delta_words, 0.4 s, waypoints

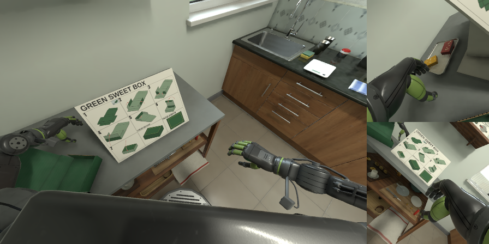R 216 518 182, -32 91 28, -70 -42 57, 44, tips 15 17 124, 21 77 125, 4 76 125, -12 77 122, -28 79 109. L -500 517 307, 1 97 23, -2 23 -97, 66, tips 15 -6 124, 21 -87 126, 4 -87 126, -13 -88 122, -28 -90 109. Base. Head 5 55. Camera 1435, 0 82 57, 100 0 0

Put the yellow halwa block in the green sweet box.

R left 1 away 2 tipaway 0 open 1t500500500m500500500r500500500l500500500 L left 21 down 16 away 111 tipnear 7 cw 10 tipleft 1 close 1t500500500i500500500m500500500r500500499l500500500 B500500500
